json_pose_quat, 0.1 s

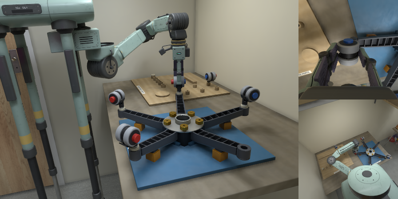R 549 -165 152, 0 0 -100, -35 -94 0, 49. Base. Camera 181 -1066 419, 23 91 -35, 96 -26 -6
{"arm": {"position": [0.549, -0.165, 0.152], "rotation": [0.000, -0.984, 0.177, 0.000], "gripper": 0.049}, "base": [0.000, 0.000, 0.000]}

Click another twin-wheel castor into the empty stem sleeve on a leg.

{"arm": {"position": [0.549, -0.165, 0.139], "rotation": [0.004, -0.984, 0.177, -0.001], "gripper": 0.040}}
